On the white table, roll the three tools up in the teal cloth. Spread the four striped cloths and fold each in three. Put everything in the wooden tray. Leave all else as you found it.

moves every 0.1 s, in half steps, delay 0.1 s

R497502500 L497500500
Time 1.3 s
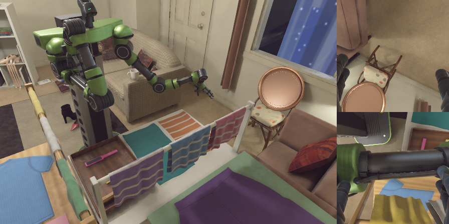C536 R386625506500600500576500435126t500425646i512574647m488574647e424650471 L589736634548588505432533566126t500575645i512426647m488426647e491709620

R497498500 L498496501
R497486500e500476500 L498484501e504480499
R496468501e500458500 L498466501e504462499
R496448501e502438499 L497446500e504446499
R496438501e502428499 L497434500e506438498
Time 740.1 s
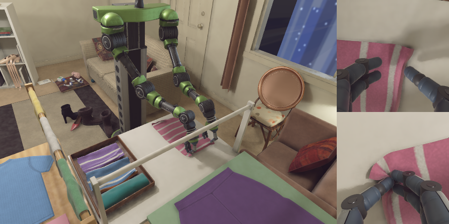C536 R547746482499600501445498584000t500493647i512506648m488506647e466680546 L580741506499600501562502421035t500527645i512474647m488474647e528681594

hold
L499502496
hold
hold
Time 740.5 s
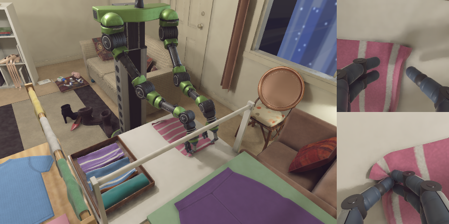C536 R547746482499600501445498584000t500493647i512506648m488506647e466680546 L580740505499600501562502421039t500529645i512473647m488472647e528680593

hold
L491508502t500499500i500501500m500501500
L485514504501500502500t500496499i500503499m500503499
L482522506t500498500i500502500m500503500
L485524504t500497500i500502500m500503500
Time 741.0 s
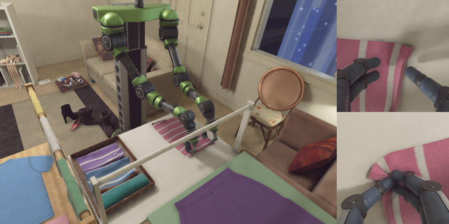C536 R547746482499600501445498584000t500493647i512506648m488506647e466680546 L579742506499600502562502421035t500526645i512474646m488474646e528681594

L490524503t500501500i500499500m500499500
L496522501t500501500i500501500m500499500
L497518500t500501500m500499500
Li500501500m500501500
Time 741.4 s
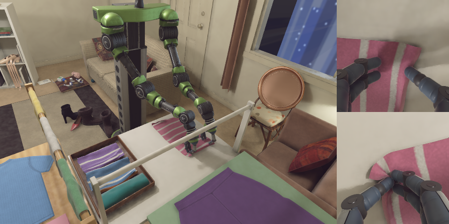C536 R547746482499600501445498584000t500493647i512506648m488506647e466680546 L578745507498600502562503421035t500527645i512475646m488474646e527682594

L499506498
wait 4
L497504500t500499500
hold
hold
Lt500496500i500504500m500505500
hold
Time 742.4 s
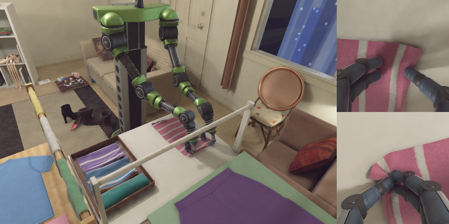C536 R547746482499600501445498584000t500493647i512506648m488506647e466680546 L578746506499600502562502421033t500526645i512475646m488475646e527682594

Lt500496500i500504500
L499504498t500496500i500504500m500505500
Lt500496500i500504500
Lt500496500i500504500m500505500
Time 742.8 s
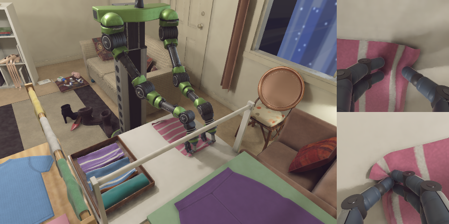C536 R547746482499600501445498584000t500493647i512506648m488506647e466680546 L578746506499600502562502421024t500522645i512480646m488481646e527682594

Lt500496500i500504500m500505500
L497504500t500496500i500504500m500505500
Lt500496500i500504500m500505500
Li500504500m500505500
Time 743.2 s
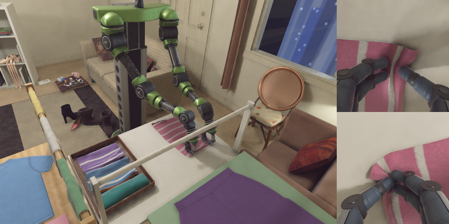C536 R547746482499600501445498584000t500493647i512506648m488506647e466680546 L578746506499600502562502421013t500516645i512485646m488487647e527682594

Lt500497501i500504500m500505500
Lt500497501i500504500m500505500
Lt500496500i500504500m500505500
Lt500495500i500505500m500505500
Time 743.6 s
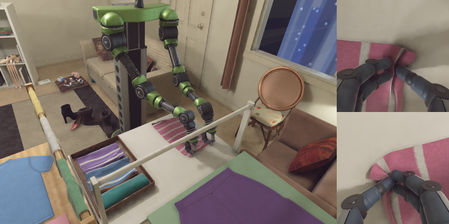C536 R547746482499600501445498584000t500493647i512506648m488506647e466680546 L578746506499600502562502421004t500512645i512490646m488492647e527682594

Lt500495500i500505500m500505500
Lt500495500i500505500m500506499
Lt500500499i500506500m500506499
Lt500500499i500507499
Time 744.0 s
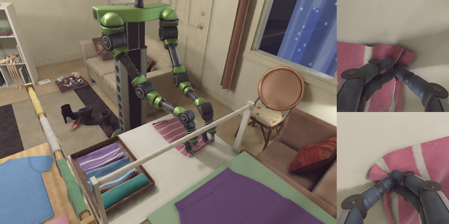C536 R547746482499600501445498584000t500493647i512506648m488506647e466680546 L578746506499600502562502421000t500511646i512493648m488495648e527682594

Lt500496498i500503498m500504498
Lt500492497i500504497m500505497
Lt500489496i500506496m500507496
Lt500488496i500508497m500508496
hold
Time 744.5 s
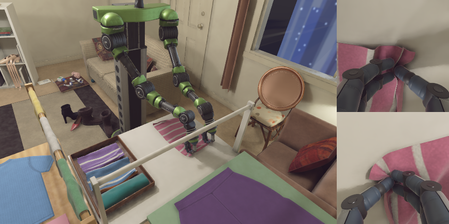C536 R547746482499600501445498584000t500493647i512506648m488506647e466680546 L578746506499600502562502421000t500510646i512493647m488495647e527682594

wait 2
R496500501 L497500500499500498500
R494492502498500497500 L496494501498500497500
R492484503495500497500 L495486504493500495500
R489474506491500495500 L494476505492500493500
R487466510488500492500 L492468509488500492500
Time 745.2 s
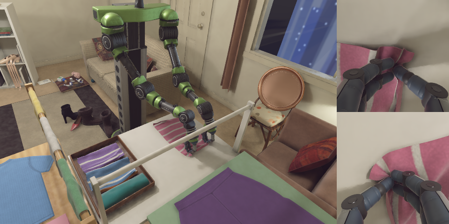C536 R547744483500600500445500584000t500493646i512505648m488506647e464683548 L578745507500600500562500421000t500509646i512493648m488495647e526684597

R484462515486500488500 L489462512486500488500
R476460524483500485500 L481460521483500485500
R468458533480500485500 L472458530479500483500
R460462542478500485500 L463462537479500483500
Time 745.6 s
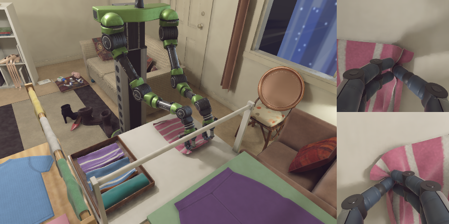C536 R545738485507599492445511583000t500493646i512505648m488506647e457692555 L576738509506599492561489422000t500509646i512493648m488495647e521692604

R455466546476500483500 L460466542476500483500
R451474551476500483500 L456474545476500483500
R449480555478500482500 L456480548476500483500
R448488557479500483500 L455488549479500483500
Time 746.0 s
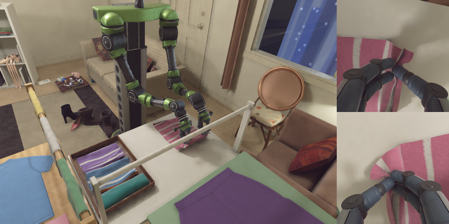C536 R539732492516596479447527581000t500493646i512505648m488506647e445702566 L570733515516596479560473424000t500509646i512493648m488495647e514701618

R446496558479500483500 L455494549479500483500i500508496
R448506557479500483500 L455506549479500483500
R447516555478500485500 L455516549479500483500
R448524554478500485500 L455524549479500483500
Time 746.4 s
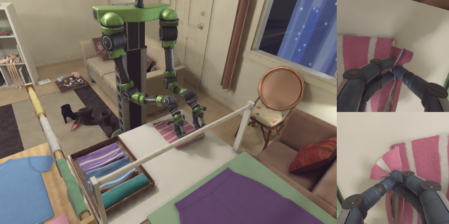C536 R531731501525591468451541577000t500494646i512505648m488506647e431708577 L564731523525591467556459428000t500509646i512493647m488495647e507707632

R450528553480500485500 L456528548480500485500
R453528550483500488500 L458528544483500488500
R458526546487500490500 L460528540487500490500
R461526541489500493500 L463528534491500492500
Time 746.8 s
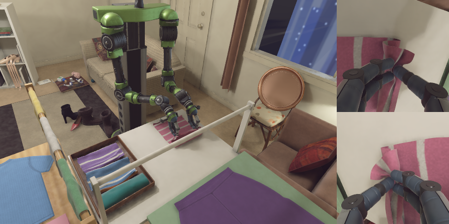C536 R524735510532585458454553572000t500494646i512505648m488506647e418711586 L557735530532585458553447433000t500509646i512494647m488495647e502710646

R466526535492500493500 L468526530492500493500
R471524528 L473526524
R476524521 L478526520
R481524515 L483526514
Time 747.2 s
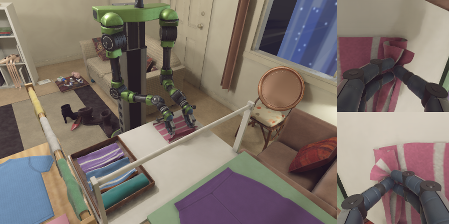C536 R519738515535582454456557569000t500494646i512505648m488506647e411711590 L553739535535582454551443436000t500509646i512494647m488495647e500711653

R486524511 L486526511
R488522507 L491524507
R491518505 L492520503
hold
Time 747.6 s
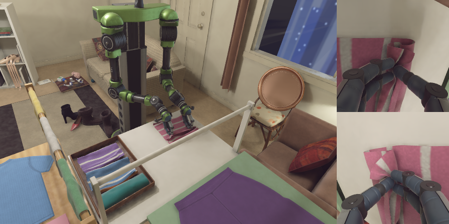C536 R517742518535582454456558569000t500494646i512505648m488506647e408711591 L551742537535582454551442436000t500509646i512494647m488495647e499711655

hold
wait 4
R498502497
R498502494
hold
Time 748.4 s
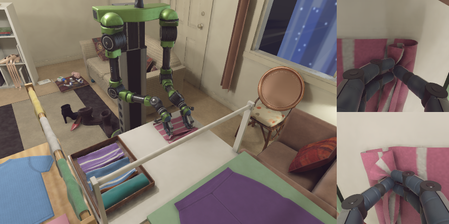C536 R517743518535582454456557569000t500494646i512505648m488506647e408711591 L551743537535582454551442436000t500509646i512494647m488495647e499711655

hold
R496502498
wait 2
R499498496501500502500 L498500497
R503492490502500503500 L501494492504500502500
R509484483505500503500 L508488484505500503500
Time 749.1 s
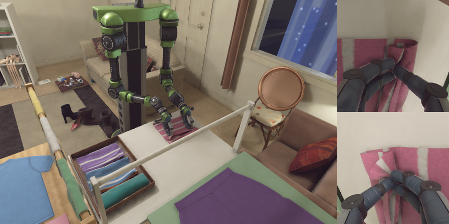C536 R517742517535582454456557569000t500494646i512505648m488506647e409711591 L551743537535582454551443436000t500509646i512494647m488495647e499711654

R513480477507500505500 L513482477507500505500
R514478473508500507500 L516482475508500507500
R518478471508500507500 L517480474509500505500
R518480468508500507500 L518480471509500505500
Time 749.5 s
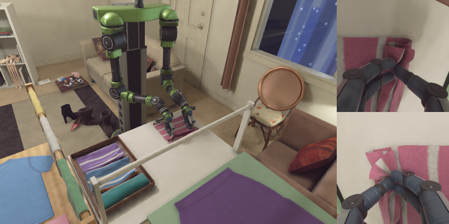C536 R519739514532584457455554571000t500494646i512505648m488506647e414711588 L554739533532584457552446434000t500509646i512494647m488495647e501711648

R521480465509500505500 L519480467509500505500m500509496
R523480464509498505500 L523482464509500505500
R524482463509498505500 L524482463508500507500
R519484467508500507500 L521484468508500507500
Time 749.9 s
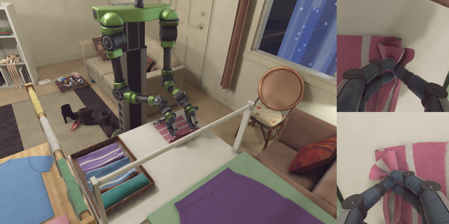C536 R523736509530587461453549574000t500494646i512505648m488506647e422710583 L558736529529587461554451431000t500509646i512494647m488495647e504709640

R516488475507500505500 L516490475507500505500
R506498488502500503500 L506500488503500500500
R496508501498500497500 L496510501498500497500
R487518510493500495500 L487518513493500495500
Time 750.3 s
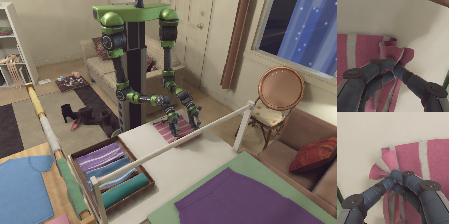C536 R526734505527589464452545575000t500494646i512505648m488506647e425710581 L560735525527589464555454430000t500509646i512494647m488495647e505709636

R481526518491500492500 L482526519492500493500
R481526521489500493500 L481526521491500492500
R481526521491500495500 L481526518492500493500
R482524519491500495500 L482524516492500493500
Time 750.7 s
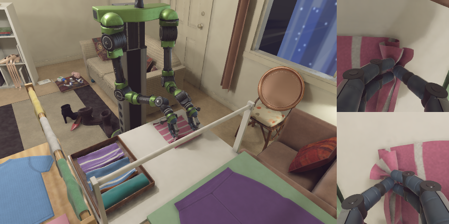C536 R524738508531586460454550573000t500494646i512505648m488506647e420711584 L558738528530586460553450432000t500509646i512494647m488495647e503710642

R482522516493498495500 L482524516493500495500
R482520516493498495500 L483522514493500495500
R482518516493500495500 L483520514493500495500
R486516514493500495500 L486518511493500495500
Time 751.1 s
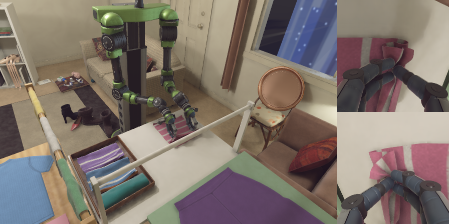C536 R522741511533584456455555570000t500494646i512505648m488506647e415711587 L556741530533584456552445434000t500509646i512494647m488495647e502711647

R487512510 L489514509
hold
L494506502499500498500
hold
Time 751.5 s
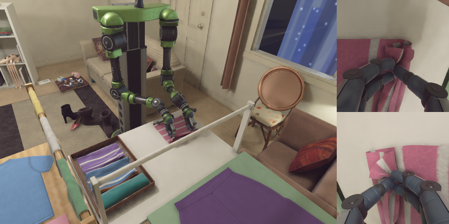C536 R520742513535582454456557569000t500494646i512505648m488506647e413711589 L555742532535582454551443436000t500509646i512494647m488495647e501711649

hold
L496504498
hold
Rt500510496i500493497m500493497 L496504498501500502500t500492496i500507497m500508496
R497502500504500502500t500504497i500497498m500497498 L496502498504500502500t500495498i500503498m500503498
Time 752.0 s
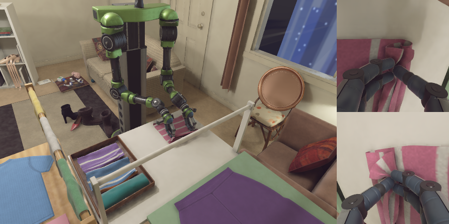C536 R520742513535582454456557569000t500494646i512505648m488506647e413711589 L555743532535582454551442436000t500509646i512494647m488495647e501711649

R497500500507500505500t500496499i500504499m500504499 L497502500507500505500t500502499i500496499m500495499
R498500497511500507500t500493499i500507499m500506499 L499502498511500507500t500504500i500494500m500493500
R498500497512500508500m500506500 L498502497513500510500t500507500i500491500m500491499
R498500497513500510500t500493500i500507500m500507500 L498500497513500510500m500493500
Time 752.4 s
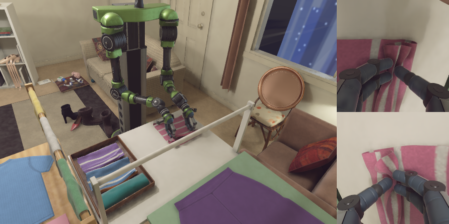C536 R520742513532585458455553572006t500488645i512511647m488510646e415711588 L555742532532585458553447433007t500513645i512489646m488489647e501711647

R498500497517500512500t500493500i500507500m500507500 L498502497517500512500t500506500i500494500m500494500
R498500497521500517500t500495500i500505500 L498502497521500514500
R499504496526500520500t500496500i500505500m500505500 L498504497528500519500t500504500i500496500m500496500
R499508498531500524500 L496508498531500524500
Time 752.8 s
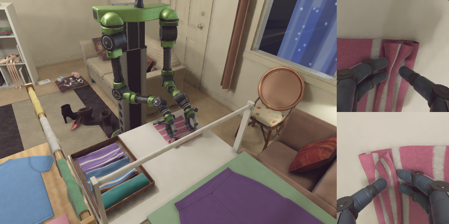C536 R520742513525591467451541577019t500481645i512517647m488517646e419711585 L555743532525591467556458429019t500519645i512483646m488483647e503710642

R499508498534500524500t500497500i500504500m500504500 L496508498533500525500t500503500i500497500m500496500
R497508500536498525500t500497500 L494510499534500527500
R492508506534498524500t500496500i500503500m500503500 L492510506534500527500t500503500i500497500m500496500
R486508514531498524500 L486508514531500524500i500497500
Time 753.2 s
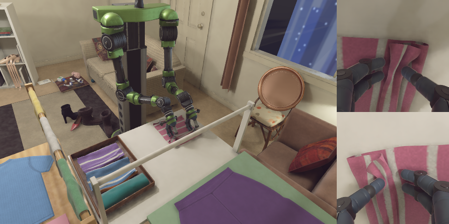C536 R520744513514597482447522582025t500478645i512521647m488521646e426710581 L555744532514597482560477424025t500521645i512480646m488480647e506708635

R479506525526500520500i500502500m500502500 L479506525528500519500t500502500
R474504531520500515500 L472504532520500512500
R469502538513500510500 L469502538512500508500
R465502543 L465502543507500505500
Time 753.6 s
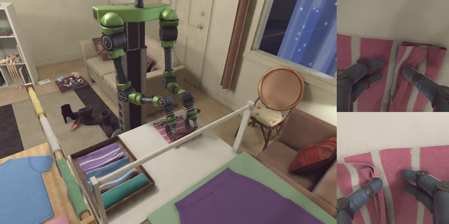C536 R516744518503600497445504584030t500476645i512523647m488523646e430709577 L551745537503600496562495422029t500524645i512477647m488477647e508707630

R462502545 L464500544505500503500
R460504547504500502500 L462502545
R462502545 L462502545504500502500
R464502544504500502500 L462502545
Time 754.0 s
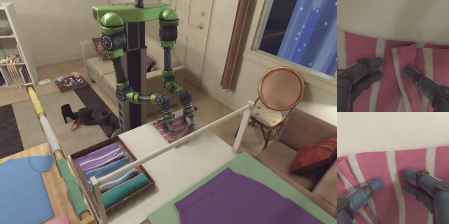C536 R511744526502600499445502584030t500476645i512523647m488523646e424710582 L545745544502600498562498421029t500524645i512477647m488477647e505709636

R464500541 L465498543502500503500
R469494538 L467492539
R471482534501500502500 L472482535
R472466532 L472468532503500500500
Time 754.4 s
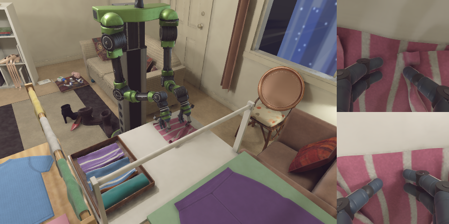C536 R506743532501600499445501584030t500476645i512523647m488523646e418711585 L540743551500600499562499421030t500524645i512477647m488477647e503710643

R471458534t500502500i500498500m500499500 L470458536t500498500i500502500m500502500
R467460539t500505499i500496499m500497500 L464458544t500494498i500504499m500504499
R464470541t500501500i500499500m500499500 L460468552t500498500i500501500m500501500
R467478539t500504499i500496499m500497499 L461478551
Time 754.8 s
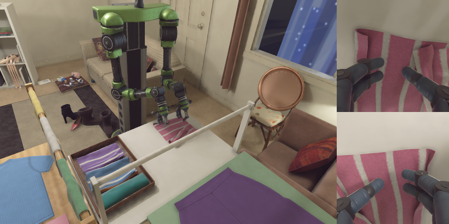C536 R502737537501600499445501584025t500479645i512521646m488521646e416711587 L536738557500600499562499421024t500521645i512480646m488479646e502710646

R472488530t500499500i500501500m500500501 L468488540t500502501
Ri500501500 L480494523
Rt500498501m500501501
hold
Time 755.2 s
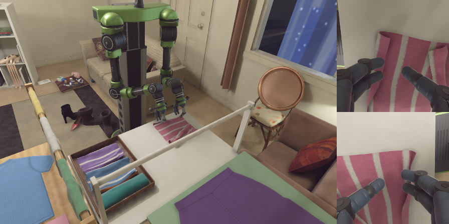C536 R498735542501600499445501584026t500478645i512521646m488521647e411711590 L532735563500600500562499421026t500522645i512479646m488479646e500711652

hold
L502502493t500501500i500499500m500499500
L507502487t500504500i500496500m500496500
L516502475
L521502468t500504500i500496500m500496500
